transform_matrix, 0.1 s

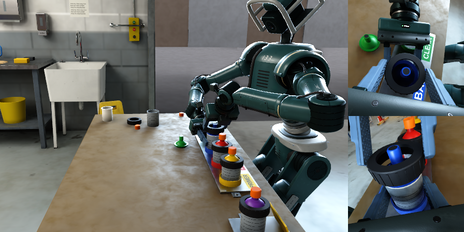R 331 145 46, -25 91 -34, 96 27 0, 56. L 330 150 111, 6 -66 -75, -100 -10 0, 68. Base. Camera 577 1263 490, -8 -95 -29, -100 8 1
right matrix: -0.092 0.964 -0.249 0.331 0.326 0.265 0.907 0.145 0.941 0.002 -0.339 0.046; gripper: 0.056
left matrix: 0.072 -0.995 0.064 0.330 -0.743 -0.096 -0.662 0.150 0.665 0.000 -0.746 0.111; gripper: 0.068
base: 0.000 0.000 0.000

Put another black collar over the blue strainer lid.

right matrix: -0.093 0.964 -0.249 0.331 0.326 0.266 0.907 0.145 0.941 0.003 -0.339 0.046; gripper: 0.047
left matrix: 0.072 -0.995 0.064 0.330 -0.743 -0.096 -0.662 0.150 0.666 0.000 -0.746 0.104; gripper: 0.059
